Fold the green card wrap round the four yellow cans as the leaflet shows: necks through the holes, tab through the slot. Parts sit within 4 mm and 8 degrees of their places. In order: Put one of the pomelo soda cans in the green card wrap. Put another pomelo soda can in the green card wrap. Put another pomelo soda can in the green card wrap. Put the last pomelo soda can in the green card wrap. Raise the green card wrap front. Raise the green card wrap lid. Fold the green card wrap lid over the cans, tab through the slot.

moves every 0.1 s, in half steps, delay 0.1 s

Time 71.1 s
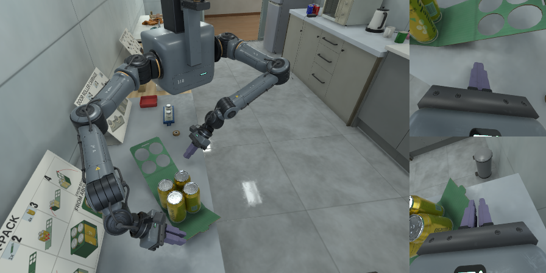C538 R484675338575566506506502400011e409610406 L476688443438570465451500587000e583609495

R505584494499500498497 L421526483493486510500
R499586498 L442530477
R502558499 L466504473
R501524502 L482470471
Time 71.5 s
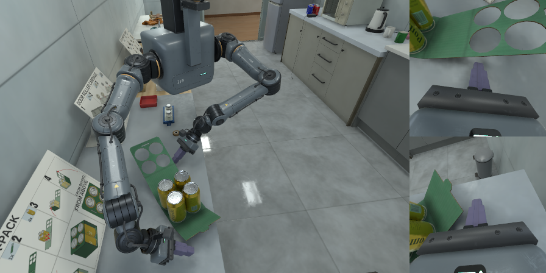C538 R487691336576564507508501400000e421618405 L461693439437564457444500583000e573620491

R487506515 L496442472
R473498531 L508422474
R471488538 L515412473
R477480535 L520406470
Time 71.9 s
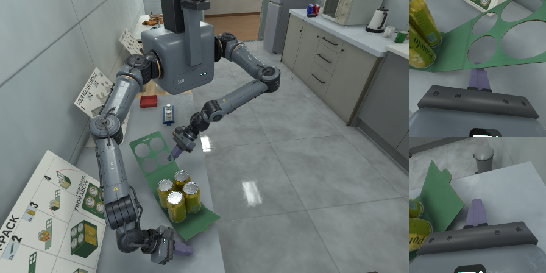C538 R485694340576564506508500400000e414619407 L460681433437564457443500582000e572613488

R479468529 L525404463
R481460527 L528406458
R477464533 L533414452e510438507
R475474540 L539420445
